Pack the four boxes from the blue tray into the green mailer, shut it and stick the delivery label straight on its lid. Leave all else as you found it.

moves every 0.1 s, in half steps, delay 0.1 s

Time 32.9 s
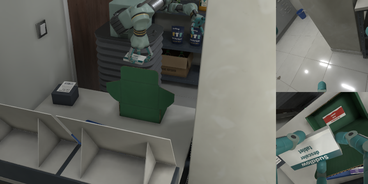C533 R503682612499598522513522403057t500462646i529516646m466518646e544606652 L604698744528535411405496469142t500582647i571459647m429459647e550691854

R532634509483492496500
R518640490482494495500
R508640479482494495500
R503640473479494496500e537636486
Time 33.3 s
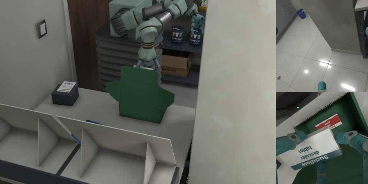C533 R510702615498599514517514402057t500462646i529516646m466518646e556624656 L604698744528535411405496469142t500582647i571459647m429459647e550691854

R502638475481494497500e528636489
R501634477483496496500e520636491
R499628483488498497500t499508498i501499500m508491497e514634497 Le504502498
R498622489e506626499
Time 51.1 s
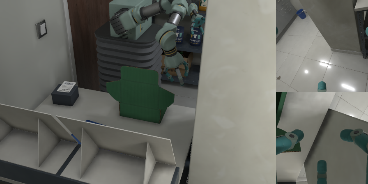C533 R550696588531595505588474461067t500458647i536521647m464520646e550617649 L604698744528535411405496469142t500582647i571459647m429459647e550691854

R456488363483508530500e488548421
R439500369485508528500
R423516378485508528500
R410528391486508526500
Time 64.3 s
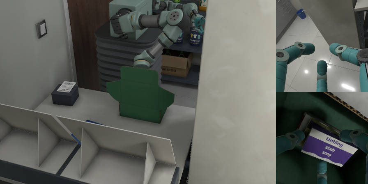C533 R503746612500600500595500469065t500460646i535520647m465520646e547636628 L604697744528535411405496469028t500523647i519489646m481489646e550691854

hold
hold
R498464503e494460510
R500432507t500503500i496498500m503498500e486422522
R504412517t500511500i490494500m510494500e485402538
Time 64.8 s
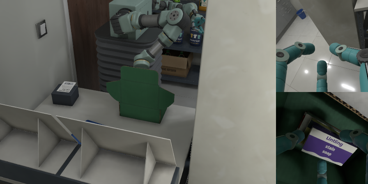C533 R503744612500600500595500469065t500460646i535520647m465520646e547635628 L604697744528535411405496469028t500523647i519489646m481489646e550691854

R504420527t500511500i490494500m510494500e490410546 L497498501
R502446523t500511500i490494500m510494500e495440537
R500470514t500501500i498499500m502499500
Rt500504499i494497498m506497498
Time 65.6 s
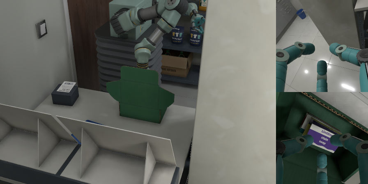C533 R505732616500600500595500469032t500476646i521512646m479512646e545619635 L604697744528535411405496469028t500523647i519489646m481489646e550691854

R497482501t500501500i499500500m501500500e502484504 L497480501e502488497
R498464499e502466504 L497462501e502470497
R498446499e501448506 L497444501e502452497
R497440498e501442506 L496438500e504444498
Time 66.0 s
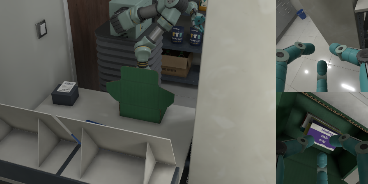C533 R505729616500600500595500469029t500477646i519512646m481511646e544617635 L604694744528535411405496469028t500523647i519489646m481489646e550689854

R496444500e502446504 L496444500e502448497
R496460500e506462499 L496458500e499458497
R497478501e506480499
Re506494499
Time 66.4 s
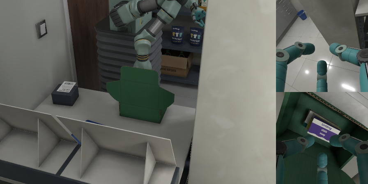C533 R504720616500600500595500469030t500477646i519512646m481512646e544608636 L604686744528535411405496469028t500523647i519489646m481489646e550680854

hold
hold
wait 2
B500500499
B501502495
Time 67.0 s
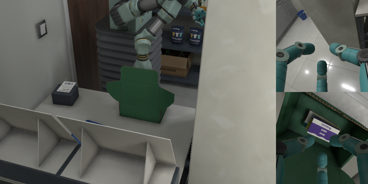C533 R505720616500600500595500469030t500477646i519512646m481512646e545608635 L604685744528535411405496469029t500523647i519489646m481489646e550679854

B501505488
B502508480
B503510472
B504512465
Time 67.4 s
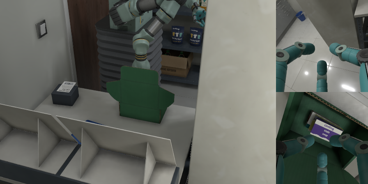C533 R502720617500600500594500466030t500477646i519512646m481512646e543607635 L605685741525535410404496472029t500523647i519489646m481489646e555679854

B505515459
B506517452
B507520446
B507522440
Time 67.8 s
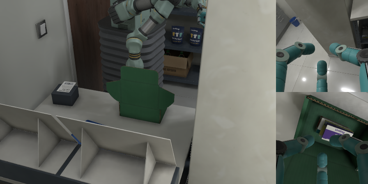C533 R493720620500600500590500456030t500477646i519512646m481512646e536607633 L609685732515535408402496483028t500523647i519489646m481489646e572679849

B508524435
B508525430
B509526425
B510528421
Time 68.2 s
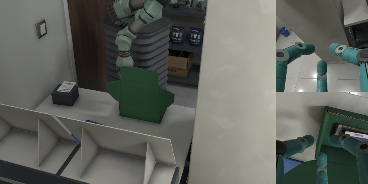C533 R479720628500600500580500440030t500477646i519512646m481512646e524607633 L614685717498535406400496501028t500523647i519489646m481489646e599679839

B511529418
B511530416
B511531413
B512532411
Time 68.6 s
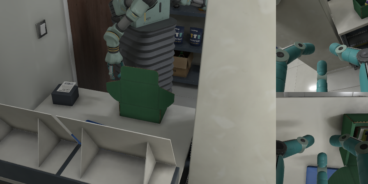C533 R464720640500600500564500423030t500477646i519512646m481512646e508607635 L616685696476535409403496524028t500523647i519489646m481489646e629679818

B512532410
B512532410
B512532410
B512532411
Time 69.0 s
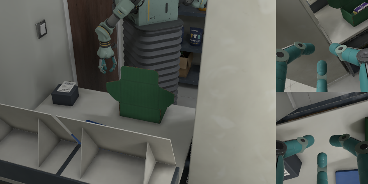C533 R452720658500600500543500410030t500477646i519512646m481512646e493607642 L613685674454535418412496548028t500523647i519489646m481489646e656679788

B511531413
B511530415
B511529417
B510529420
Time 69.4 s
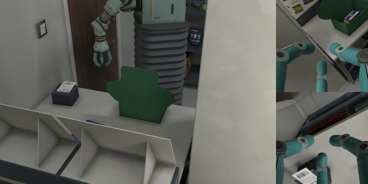C533 R444720678500600500519500402030t500477646i519512646m481512646e480607652 L604685653435535432427496568028t500523647i519489646m481489646e674679754

B509527424
B509526429
B508524434
B507522439
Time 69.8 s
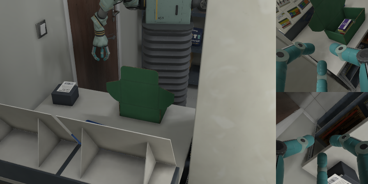C533 R442720696500600500497500400030t500477646i519512646m481512646e471607663 L592685637422535448443496582028t500523647i519489646m481489646e683679720

B507520444
B506518450
B505516457
B504513464
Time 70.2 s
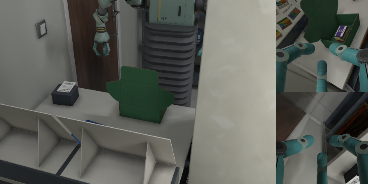C533 R442720710500600500481500402030t500477646i519512646m481512646e466607673 L581685628415535461457496590028t500523647i519489646m481489646e684679695

B504510471
B503508478
B502506485
B500503492
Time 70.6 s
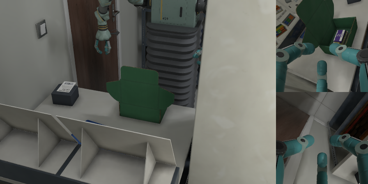C533 R444720718500600500472500404030t500477646i519512646m481512646e464607678 L575685623412535469465496594028t500523647i519489646m481489646e683679681

hold
hold
hold
hold
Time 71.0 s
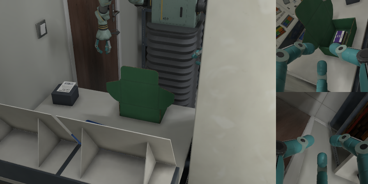C533 R444720719500600500471500404030t500477646i519512646m481512646e464607679 L574685623411535470467496594028t500523647i519489646m481489646e683679679

hold
R473502495503492507500 L497498505506500506500
R440506486505484515500 L490498508510500514500
R395510467507470526500e524536470 L484500511519500526500
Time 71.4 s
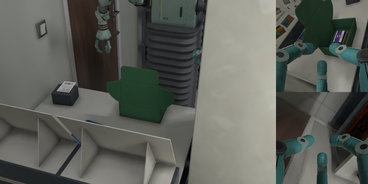C533 R443720719500600500472500404030t500477646i519512646m481512646e464608679 L574685622411535470467495594028t500523647i519489646m481489646e683679679

R362514448511458535500e528550463 L478502512524500534500
R351512432513450539500 L479502510528500539500
R354508420514448537500 L482500510526500540500
R363502406514446537500e535564463 L484500506528498542500
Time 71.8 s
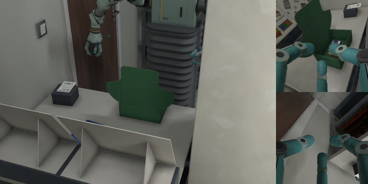C533 R424722712483598504491502400030t500477646i519512646m481512646e467614674 L571686624406523474469479593029t500523647i519489646m481489646e680688681

R370498391514444537500e536566466 L487500506528496542500
R377496377515440540500e538570467 L490502501531494541500
R385496363515440540500e535572470 L493504500529492540500
R401494354516438538500 L495506497530492538500
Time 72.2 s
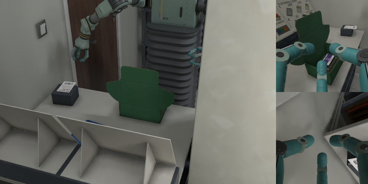C533 R402722696463593504520512403030t500477646i519512646m481512646e472624669 L568686625403506475475458587029t500523647i519489646m481489646e674701687

R414494348517440537500 L496510495530490538500
R429492346517440537500e532576480 L497512493530490538500
R441492342517440537500e527576484 L500516493531488536500
R454490338518440540500e525576487 L500520493531488534500
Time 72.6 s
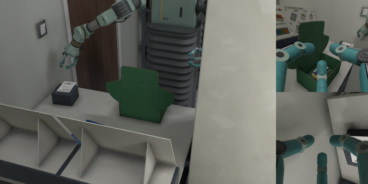C533 R386722672445583497547527416030t500477646i519512646m481512646e478636665 L568687623405490470482439577029t500523647i519489646m481489646e666712694

R463486334519440541500e524574492 L500524493533488533500
R472482331519438545500e520580494 L498532492535488534500
R481476329521438549500e520580498 L497534493536486532500
R489470334522438552500e513580501 L494538494537486531500
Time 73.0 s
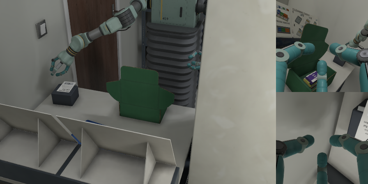C533 R378720645431571485563547438030t500477646i519512646m481512646e481647663 L568691621410479461490423563029t500523647i519489646m481489646e657721702

R494462342522440554500 L490542496539486527500
R497454356522444559500 L485548498541488526500
R499446367522446562500 L481550500542490524500
R501438382522450566500 L473552502544490521500
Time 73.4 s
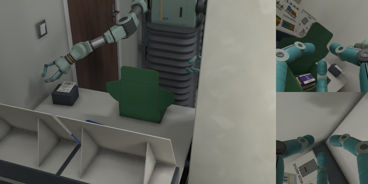C533 R376714619421553468562572467030t500477646i519512646m481512646e483659663 L567697620418475449500410545029t500523647i519489646m481489646e650726709

R503432395522454566500 L467550503546490517500
R506428412520458565500 L460544503544492513500
R506424423519462564500 L460536503543492511500e584434397
R510418433518464568500 L461530499542492508500e585418362
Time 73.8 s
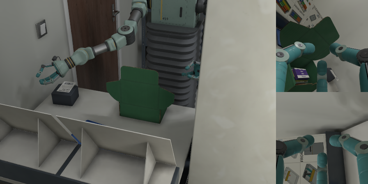C533 R375703600417529452538592491030t500477646i519512646m481512646e482672667 L562706619423481439508403521029t500523647i519489646m481489646e651726710

R513412435519464571500 L468532491546488503500e563418355
R518408442518464576500 L474532481548482499500e526440377
R522406447518466576500 L477528476547480497500
R528408456517468575500 L479524473547478497500
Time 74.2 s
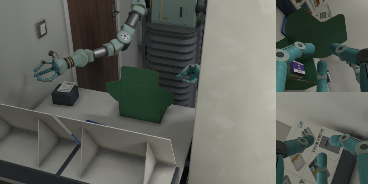C533 R377688588421505438501600506030t500477646i519512646m481512646e475682673 L556711617427493432512401498029t500523647i519489646m481489646e662714690

R532406461517468575500 L482522472546476494500
R541404465517468577500 L487522473545476493500
R549406467517468577500 L489520476545476493500
R557410470517470577500 L488520481544476490500
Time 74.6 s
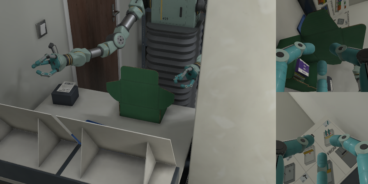C533 R382674579436482425460591513030t500477646i519512646m481512646e465685679 L553716612437513424511404474029t500523647i519489646m481489646e658712679

R562416473516470576500 L488520485545478488500
R567420476516470576500 L485520493545480486500
R575426479516470576500 L483520501543484485500
R584434483516470579500 L479516510541488481500
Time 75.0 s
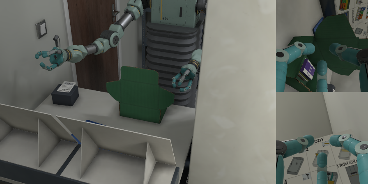C533 R392660573460468414424564511030t500477646i519512646m481512646e457682682 L552720609448535422511412453029t500523647i519489646m481489646e649714672

R591440484515470578500 L475510517540494478500
R596448487515470578500 L471502524537500476500
R601458491515468578500 L467496529534506472500
R604466493515468578500 L465486532530512472500
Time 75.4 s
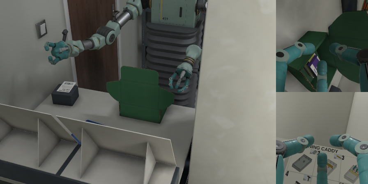C533 R406651569489465407404526502030t500477646i519512646m481512646e452677683 L548723611457557430504424435029t500523647i519489646m481489646e638716665

R606476496513468577500e481456497 L464478534525516468500
R607484499511468576500 L466474531518518471500
R607492504511468576500 L472474525512518477500
R606498508512468574500 L482480517507514485500
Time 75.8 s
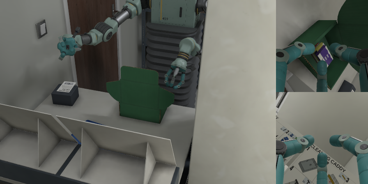C533 R424648567519475405402484485030t500477646i519512646m481512646e448672684 L542721616463573442488435425029t500523647i519489646m481489646e625714656

R608504509511466573500
R607510514509466575500 L498494506
R608518516508462576500
R608524521508462576500
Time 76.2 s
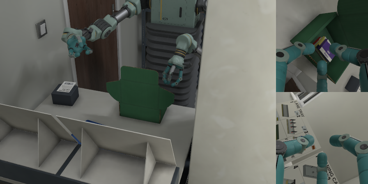C533 R441649567542493410421449467030t500477646i519512646m481512646e447667683 L540719618464577447479438425029t500523647i519489646m481489646e620712653

R604528523507460575500
R597530526506460573500
R592530527504460571500
R588532530504458571500
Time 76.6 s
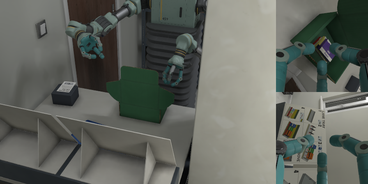C533 R458654570558518421457424451030t500477646i519512646m481512646e448662681 L540719618464577447479438424029t500523647i519489646m481489646e620712653

R587534531504456571500
R585536535503454573500
R578536538503452570500
R571532538501452569500
